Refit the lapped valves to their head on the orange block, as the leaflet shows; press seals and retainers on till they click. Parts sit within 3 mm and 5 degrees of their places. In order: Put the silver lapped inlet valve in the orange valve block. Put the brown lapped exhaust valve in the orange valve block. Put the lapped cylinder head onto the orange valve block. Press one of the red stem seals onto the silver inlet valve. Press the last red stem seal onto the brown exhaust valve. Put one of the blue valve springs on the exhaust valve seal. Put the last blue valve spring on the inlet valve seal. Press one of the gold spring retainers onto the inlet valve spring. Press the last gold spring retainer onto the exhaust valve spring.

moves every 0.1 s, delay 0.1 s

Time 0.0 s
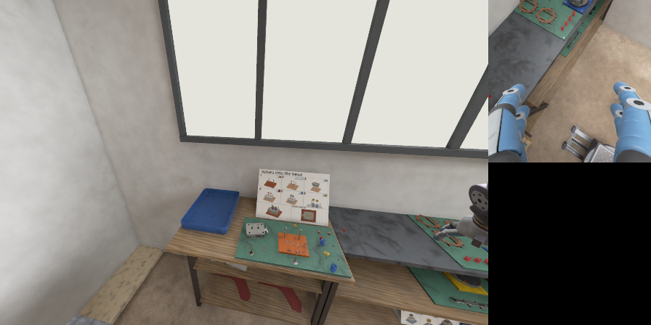C522 R674606335546587517539497408126t518426647i518574647m482574647r482426647e592490275

hold
B505500500
B518500500
B535500500
B548500499
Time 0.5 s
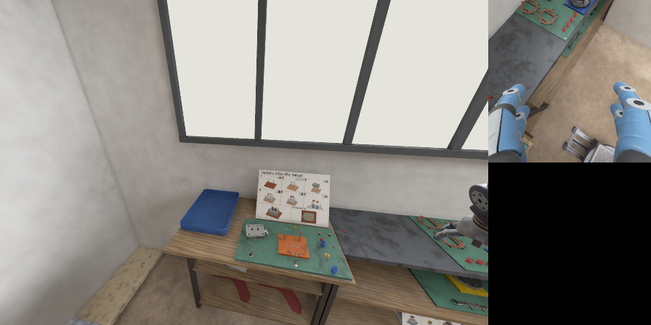C522 R674606337546587517539498408126t518426647i518574647m482574647r482426647e592490276

B553500499
B550500499
B539500500
B522500500
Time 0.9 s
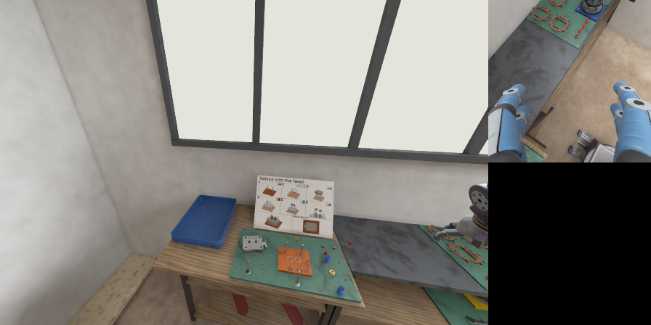C525 R676607336546587517539497408126t518426647i518574647m482574647r482426647e594491274

hold
hold
hold
hold
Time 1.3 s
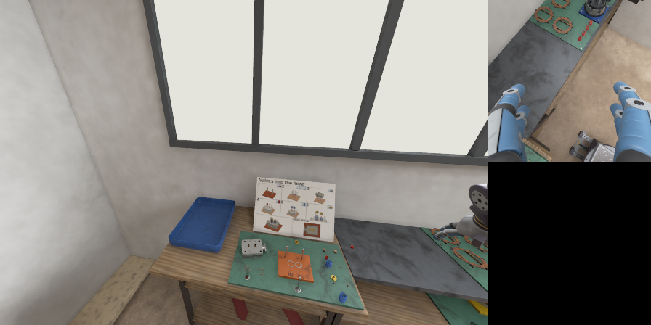C523 R674606340546587517540497408126t518426647i518574647m482574647r482426647e593490280

hold
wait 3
Re498501499
R500499500
Re497503499
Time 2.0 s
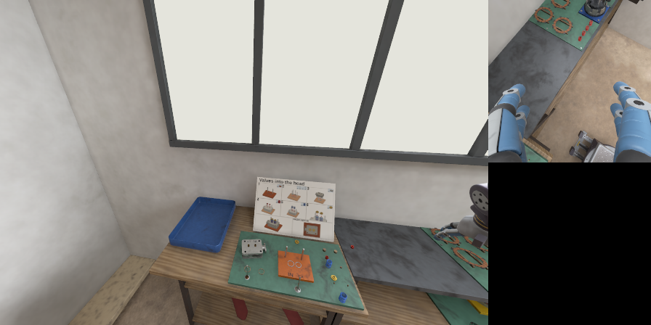C523 R674606340546587517540497408126t518426647i518574647m482574647r482426647e593490280

Re496503499
Re495505499
Re495505498
Re495505498
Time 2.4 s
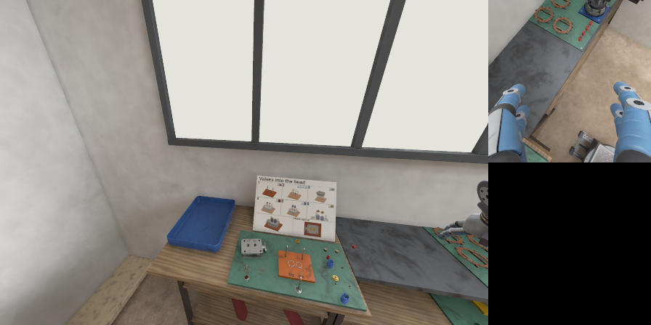C524 R674610330546587517539497408126t518426647i518574647m482574647r482426647e590496270

Re494506498
Re493508498
Re492509498
Re492510498
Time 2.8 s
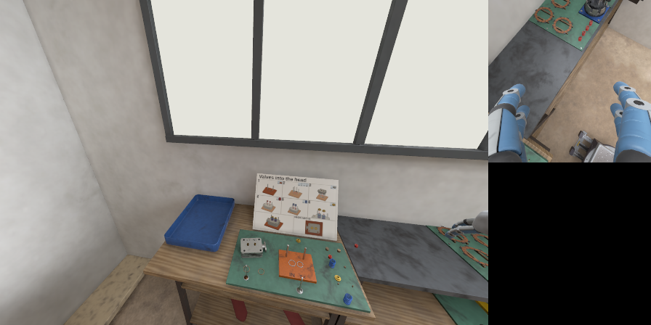C524 R673604326546587517539497408126t518426647i518574647m482574647r482426647e586494265

Re491511498
Re491512497
Re491513497
Re490514497
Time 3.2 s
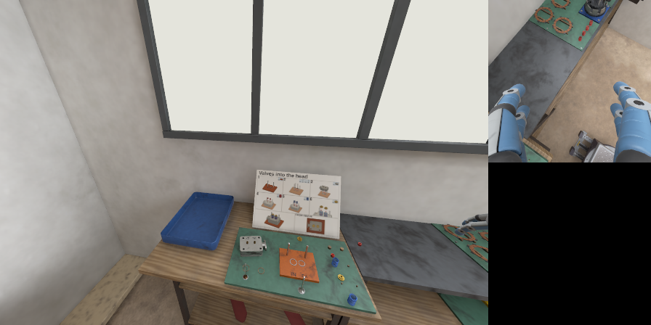C524 R675593330546587518540497408126t518426647i518574647m482574647r482426647e587486268

Re490515497
Re490516497
Re490516497
Re491517498
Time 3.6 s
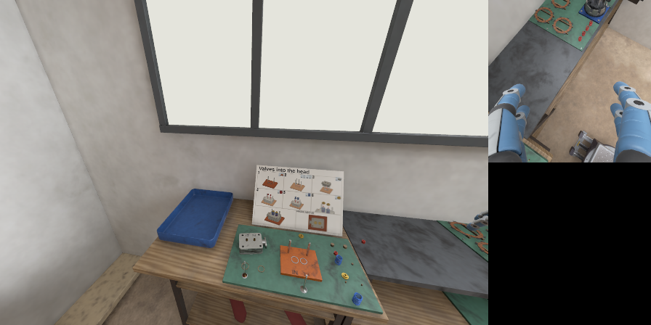C523 R672582321546587517540497408126t518426647i518574647m482574647r482426647e580481258

Re491517498
Re491518498
Re491519498
Re492519498
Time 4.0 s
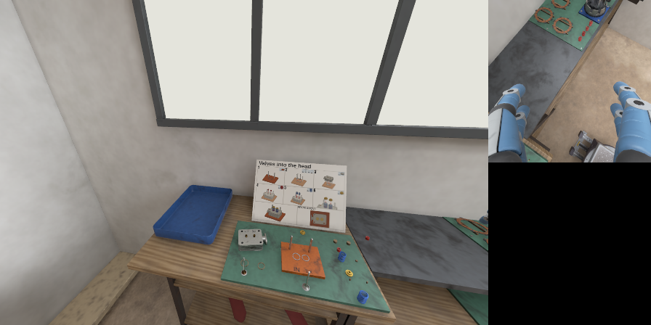C524 R667572317546587517540497408126t518426647i518574647m482574647r482426647e570479253

Re492519498
Re493519498
Re493520499
Re494520498
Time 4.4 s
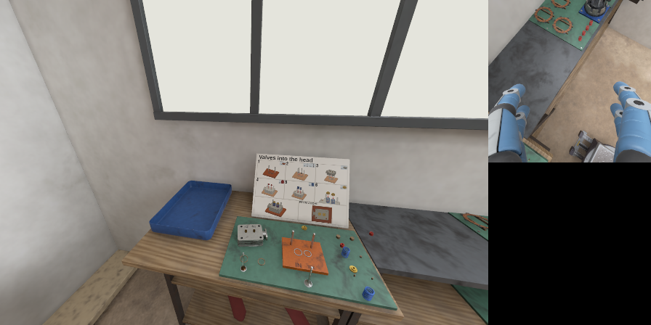C523 R670564317546587518540497409126t518426647i518574647m482574647r482426647e570479251

Re494520499
Re495520499
Re495520499
Re496520499
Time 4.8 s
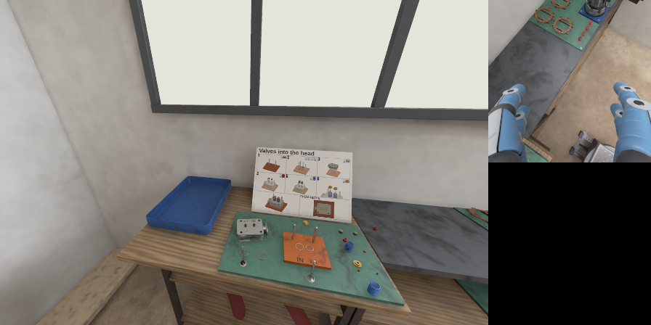C523 R670555316545587518540497409126t518426647i518574647m482574647r482426647e569476250

Re496520499
Re497521499
R500500501e497522499
Re498522500
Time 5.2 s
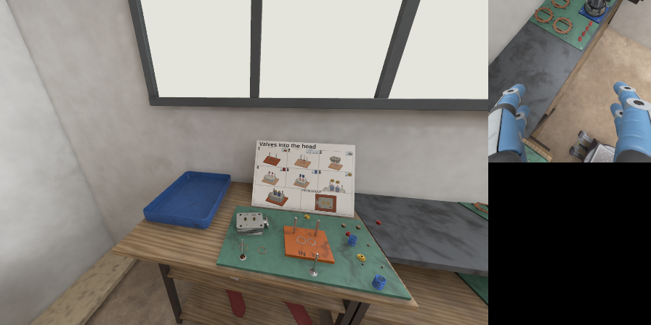C523 R671547314545587518540497409126t518426647i518574647m482574647r482426647e567476247

Re498522500
R501500500e499522500
Re499520500
Re500517500
